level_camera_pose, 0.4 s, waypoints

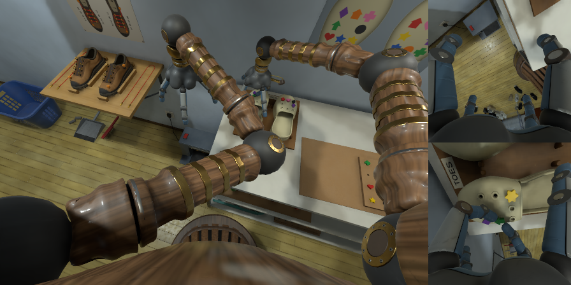R 207 758 699, 0 100 1, -95 0 -32, 21, tips 0 -20 163, 135 0 167, 0 20 163, -137 0 164. L -107 595 534, 0 100 0, 100 0 -4, 195, tips 0 110 179, 110 0 179, 0 -110 179, -110 0 179. Base. Camera 853, 0 88 48, 100 0 0
R552690425500600501405500468021t500500500i500500500m500500500r500500500 L473649383500600500600500496195t500500500i500500500m500500500r500500500 B500500500

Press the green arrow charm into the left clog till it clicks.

R552687425500600501405500468022i510500492m500501500r492500493
